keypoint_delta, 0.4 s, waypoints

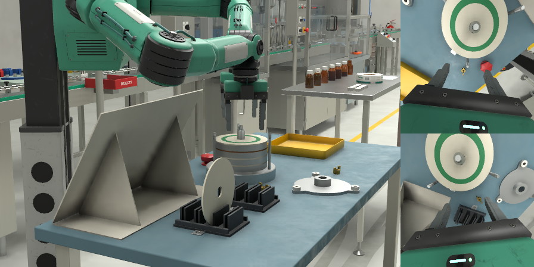R 119 312 1623, 0 100 0, 100 0 6, 77. L 114 309 1802, 0 100 0, -100 0 -1, 77. Base. Camera 477, 0 20 98, 100 0 0

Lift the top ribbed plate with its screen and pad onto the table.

R496498505498499505498501495 L499500498501500500501500500 B500500500
